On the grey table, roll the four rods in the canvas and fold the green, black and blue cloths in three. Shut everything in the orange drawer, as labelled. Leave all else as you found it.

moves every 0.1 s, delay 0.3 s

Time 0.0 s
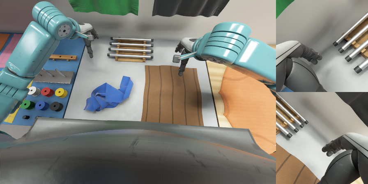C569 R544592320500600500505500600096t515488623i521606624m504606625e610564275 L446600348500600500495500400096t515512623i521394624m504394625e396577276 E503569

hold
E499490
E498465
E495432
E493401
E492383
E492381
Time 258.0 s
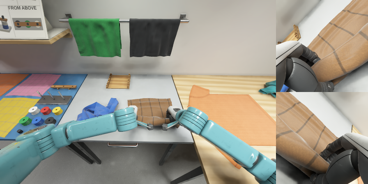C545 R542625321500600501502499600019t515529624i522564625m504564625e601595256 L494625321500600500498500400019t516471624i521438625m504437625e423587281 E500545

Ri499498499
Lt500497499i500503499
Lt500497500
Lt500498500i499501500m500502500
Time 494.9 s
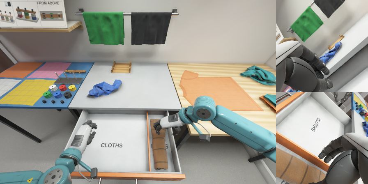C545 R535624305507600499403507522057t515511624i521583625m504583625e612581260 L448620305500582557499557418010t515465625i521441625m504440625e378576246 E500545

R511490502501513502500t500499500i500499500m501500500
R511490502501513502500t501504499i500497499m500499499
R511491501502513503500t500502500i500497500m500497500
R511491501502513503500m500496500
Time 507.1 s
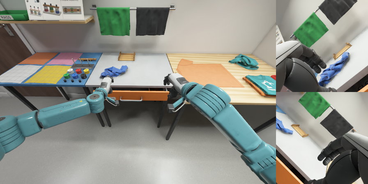C545 R534581339493589546487454588045t515517624i521577626m504577625e594591267 L459608374501577564499564423046t515484624i521423625m504423625e400573281 E500545

R488473525503503501500 L507454502498500500500
R489474524503503501500 L507455503
R489474524503503500500 L507456504499500500500
R488475524503502500500 L507455504499500500500e505475510
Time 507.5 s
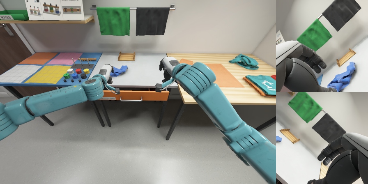C545 R528570351496586550493449586045t515517624i521577626m504577625e584586279 L462589374501579561499561421046t515484624i521423625m504423625e399563285 E500545

R488474524502502500500 L506454504498500500500
R489474525502503500500e486474517 L506454503
R488474525503503500500e492469517 L506455503499500500500
R488475524503502500500e490470515 L506455504499500500500
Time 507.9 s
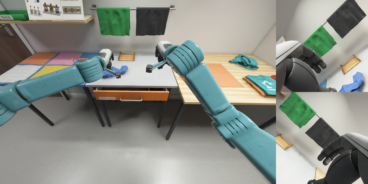C545 R523558361498584554497446584045t515517624i521577626m504577625e575578288 L465570375501580560499560420046t515484624i521423625m504423625e401554289 E500545

R490476522503502501500e486476511 L507458504499500500500
R493485514 L504474502
L501491500
hold
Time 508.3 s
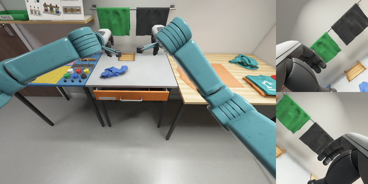C545 R519547372500583556500444583045t515517624i521577626m504577625e569565296 L468550376501582558499558418046t515484624i521423625m504423625e405543293 E500545

L500500500500500500500
L500500500
hold
R501500500
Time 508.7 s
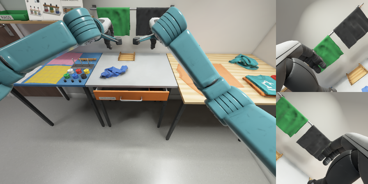C545 R517543376500582557501443582045t515517624i521577626m504577625e567562297 L469543377501582557499557418046t515484624i521423625m504423625e407539294 E500545

R501500501
hold
hold
hold
B502501500
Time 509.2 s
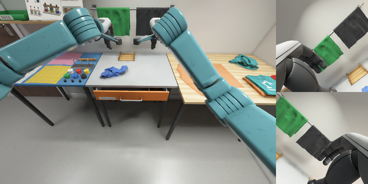C545 R517543376500582558501442582045t515517624i521577626m504577625e567562297 L469543377501582557499557418046t515484624i521423625m504423625e407539294 E500545

B508503500
B515505500
B523508500
B531512500
B537515500
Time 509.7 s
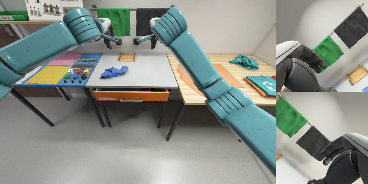C545 R517543376500582558501442582045t515517624i521577626m504577625e567562297 L469543377501582558499558418046t515484624i521423625m504423625e407539294 E500545

B543517500
B548518500
B553520500
B557522500
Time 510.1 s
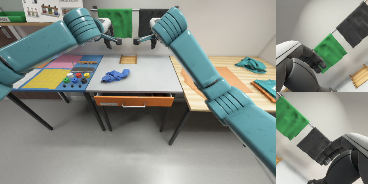C545 R517543376500582558501442582045t515517624i521577626m504577625e568562295 L469543377501582557499557418046t515484624i521423625m504423625e408539292 E500545

B560523500
B562524501
B563525501
B563524500
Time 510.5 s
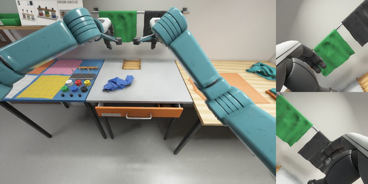C545 R517543376500582558501442582045t515517624i521577626m504577625e568562294 L469543377501582557499557418046t515484624i521423625m504423625e408539291 E500545

B563524500
B561523500
B558522500
B554521500
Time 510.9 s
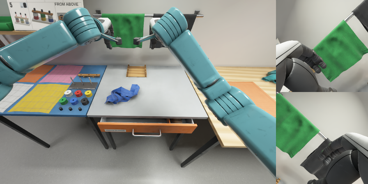C545 R517543376500582558501442582045t515517624i521577626m504577625e568562293 L469544377501582557499557418046t515484624i521423625m504423625e408539290 E500545

B550519500
B544517500
B538515500
B532512500
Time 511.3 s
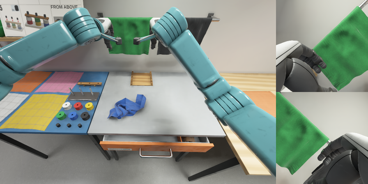C545 R517543376500582557501443582045t515517624i521577626m504577625e568562294 L469544377501582557499557418046t515484624i521423625m504423625e408539291 E500545

B525510500
B518507500
B510504500
hold
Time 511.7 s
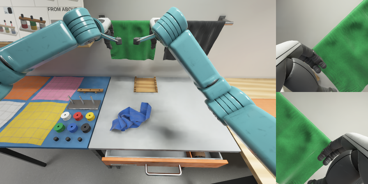C545 R517543376500582557501443582045t515517624i521577626m504577625e567562295 L469544377501582557499557418046t515484624i521423625m504423625e407539292 E500545

hold
hold
hold
hold
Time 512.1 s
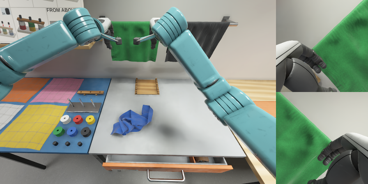C545 R517543376500582558501443582045t515517624i521577626m504577625e567562297 L469544377501582557499557418046t515484624i521423625m504423625e407539294 E500545

hold
R502492501 L502491501
R504483503 L504483503
R504480504 L505480504
